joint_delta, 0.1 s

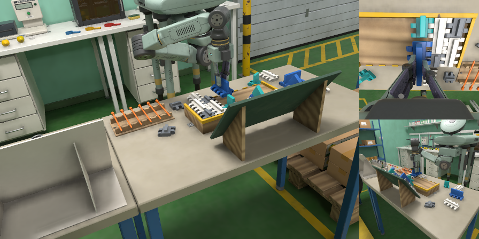R joints 76 109 -62 113 -60 107 -134, 594 -93 976, 0 0 -100, 1 -100 0, 11. Torso joints 551. Base. Camera 1553 -635 1462, -81 29 -51, 39 91 -10

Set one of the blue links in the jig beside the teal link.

R504482477514475486495489 B500500500
